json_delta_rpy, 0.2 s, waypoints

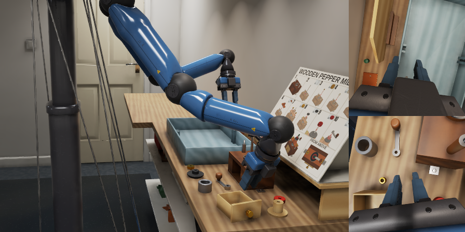R 457 -488 46, -15 44 -88, 94 33 0, 25. L 588 69 171, 0 -40 -92, -100 0 0, 36. Base. Camera 18 -1485 505, 19 95 -23, 98 -19 2

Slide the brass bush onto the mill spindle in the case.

{"right": {"position": {"x": -10.2, "y": 8.4, "z": 2.7}, "rotation": {"roll": -0.3, "pitch": -0.4, "yaw": 16.0}}, "left": {"position": {"x": -0.4, "y": 0.2, "z": 0.3}}, "base": {"forward": 0.2, "left": 0.0, "turn_left": 0.0}}
